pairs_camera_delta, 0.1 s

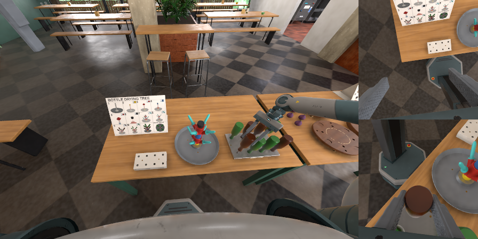R 404 117 698, -49 77 42, -56 -64 53, 52. L -385 -161 258, 0 64 77, 100 -6 5, 128. Base. Camera 819, 0 -64 -77

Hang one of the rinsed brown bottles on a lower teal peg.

R: position x=+0 y=-38 z=-45 rotation rx=-0.2 ry=-0.2 rz=+0.1 grip=-14 | L: position x=+0 y=+0 z=+0 rotation rx=+0.0 ry=+0.0 rz=+0.0
